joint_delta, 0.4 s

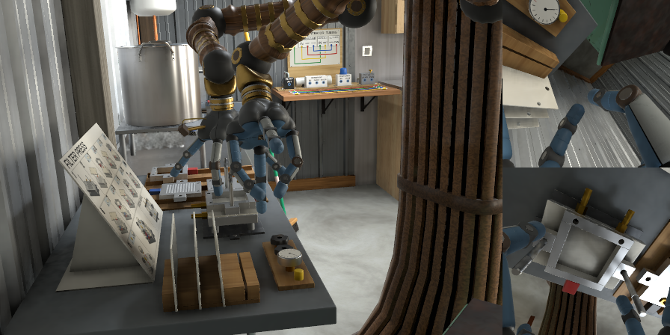R joints 34 88 -106 108 84 -75 -153, 614 -78 117, -2 2 -100, -66 -75 0, 150, tips 0 -85 179, 146 0 158, 0 85 179, -146 0 158. L joints 33 105 -118 107 73 -90 55, 701 296 199, 21 58 -79, -94 35 1, 14, tips 0 16 179, 146 0 158, 0 -17 179, -146 0 158. Torso joints 459. Base. Camera 1141 1104 484, -43 -86 -25, -89 46 -4

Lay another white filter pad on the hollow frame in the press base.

R546564562550557472575499t500500500i500500500m500500500r500500500 L459508516465531483491500t500500499i500500500m500500500r500500500 T499 B500500500
